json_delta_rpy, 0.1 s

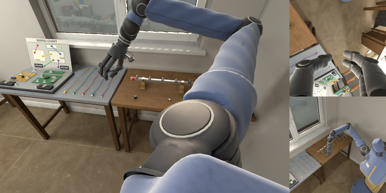R 538 -547 284, 38 35 -85, 4 92 40, 32, tips 0 -28 176, 15 26 178, -15 26 178. Base. Head -63 40. Camera 91 -85 653, 35 -68 -64, -89 -45 0

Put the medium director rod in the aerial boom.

{"arm": {"position": {"x": -4.5, "y": -10.2, "z": -2.5}, "rotation": {"roll": -0.2, "pitch": 1.1, "yaw": -2.4}}}
